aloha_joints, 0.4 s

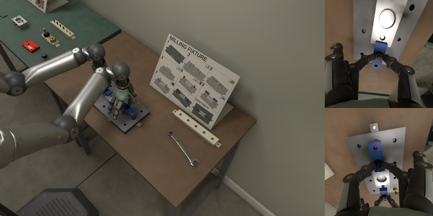R joints 38 -9 -23 56 57 -99 151, 631 -95 91, -1 1 -100, -100 7 1, 13, tips 0 -17 144, 23 83 143, 0 14 146, -23 82 143. L joints 35 -10 -8 62 -24 -99 45, 631 66 90, 0 0 -100, -99 -15 0, 14, tips 0 18 145, 23 -87 141, 0 -14 146, -23 -84 142. Torso joints 935. Base. Camera 182 -778 1158, 42 42 -81, 70 -71 0
[0.604, -0.173, -0.142, 1.085, -0.422, -1.719, 0.786, 0.11, 0.000, 0.018, 0.145, 0.023, -0.087, 0.141, 0.000, -0.014, 0.146, -0.023, -0.084, 0.142, 0.671, -0.165, -0.400, 0.979, 0.997, -1.728, 2.629, 0.10, 0.000, -0.017, 0.144, 0.023, 0.083, 0.143, 0.000, 0.014, 0.146, -0.023, 0.082, 0.143, 0.935, 0.000, 0.000, 0.000]

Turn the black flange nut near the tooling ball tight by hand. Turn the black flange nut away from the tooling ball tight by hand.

[0.605, -0.176, -0.130, 1.082, -0.428, -1.722, 0.773, 0.16, 0.000, 0.022, 0.145, 0.023, -0.087, 0.141, 0.000, -0.018, 0.146, -0.023, -0.084, 0.142, 0.669, -0.165, -0.400, 0.982, 1.003, -1.727, 2.633, 0.15, 0.000, -0.021, 0.144, 0.023, 0.083, 0.143, 0.000, 0.018, 0.146, -0.023, 0.082, 0.143, 0.935, 0.000, 0.000, 0.000]
